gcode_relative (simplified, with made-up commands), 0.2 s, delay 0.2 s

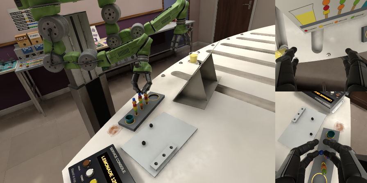R 441 -59 166, 16 -52 -84, -96 -29 -1, 10, tips 18 -13 147, 18 13 146, -18 14 147, -18 -13 147. L 448 442 242, 0 0 -100, -28 -96 0, 126, tips 18 74 147, 18 -74 147, -18 -74 147, -18 74 147. Base. Camera 881 -604 595, -55 65 -52, 80 58 -14

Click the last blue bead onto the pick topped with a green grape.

T1 G91 G1 X-3.8 Y4.8 Z0.0 A0.1 B-0.2 C-0.7 S10.1
